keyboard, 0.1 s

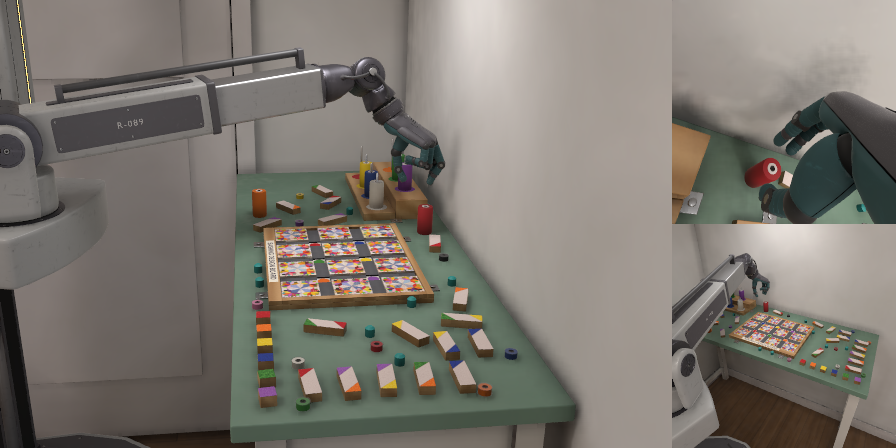R 167 442 1529, -1 100 0, 98 1 -21, 41, tips 15 20 122, 24 76 123, 6 76 123, -8 32 78, -18 32 70. Base. Camera 557, 0 34 94, 100 0 0

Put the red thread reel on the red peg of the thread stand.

> d5 f10 s6 x1
